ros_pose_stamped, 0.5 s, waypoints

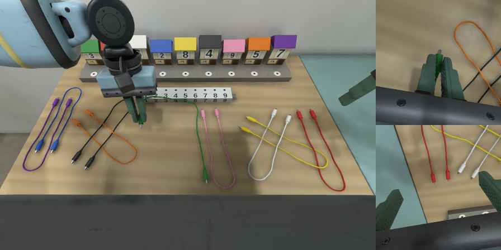R 428 -391 185, 8 1 -100, -7 100 1, 110. L 432 124 102, -33 -2 -95, -7 100 0, 10. Base. Head 0 60. Camera 213 0 444, 50 0 -87, 0 -100 0
right_pose: {position: {x: 0.4278, y: -0.3909, z: 0.1849}, orientation: {x: -0.037, y: 0.999, z: 0.004, w: 0.038}}
right_gripper: {position: 0.1100}
left_pose: {position: {x: 0.4322, y: 0.1240, z: 0.1023}, orientation: {x: 0.035, y: -0.986, z: 0.006, w: 0.166}}
left_gripper: {position: 0.0098}
base: {forward: 0.0000, left: 0.0000, turn_left: 0.000}
head: {pan: 0.001, tilt: 1.052}

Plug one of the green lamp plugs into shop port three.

right_pose: {position: {x: 0.4278, y: -0.3909, z: 0.1848}, orientation: {x: -0.037, y: 0.999, z: 0.004, w: 0.038}}
left_pose: {position: {x: 0.5565, y: 0.2490, z: 0.1168}, orientation: {x: 0.019, y: -0.993, z: -0.003, w: -0.113}}
left_gripper: {position: 0.0003}
base: {forward: -0.0001, left: 0.0000, turn_left: 0.000}
head: {pan: -0.002, tilt: 1.051}
